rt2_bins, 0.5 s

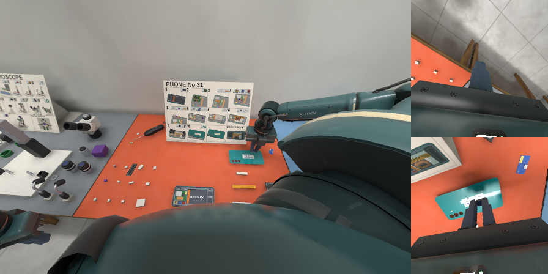R 292 -450 58, 0 -1 -100, -66 -75 1, 12. L 396 298 84, 0 -1 -100, 24 97 -1, 0. Base. Head -34 47. Camera 95 -45 557, 56 -39 -73, -56 -83 0

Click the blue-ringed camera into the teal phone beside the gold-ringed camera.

0 121 202 128 130 128 199 232 128 128 128 128 128 128 255 128 128 128 128 128
